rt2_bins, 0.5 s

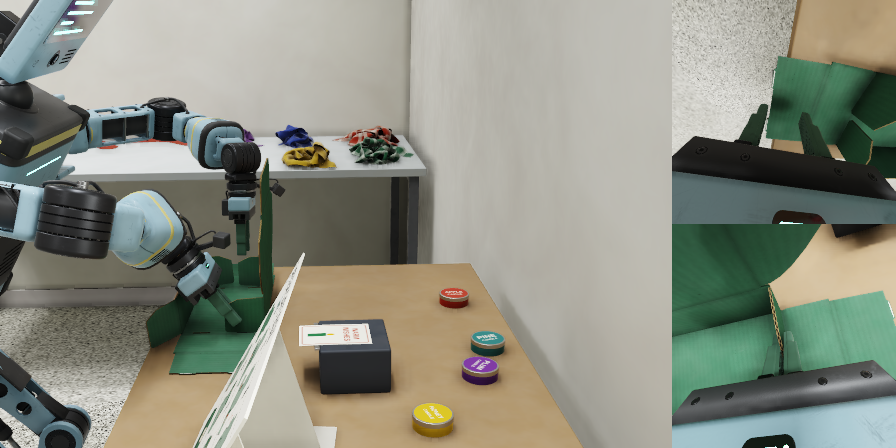R 533 -114 34, 59 1 -81, 2 -100 0, 2. L 506 259 47, 0 -13 -99, -1 -99 13, 44. Base. Camera 729 -1391 582, -1 96 -28, 100 0 -1

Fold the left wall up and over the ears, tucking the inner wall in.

0 128 128 128 128 128 128 255 127 125 100 128 128 135 152 128 128 128
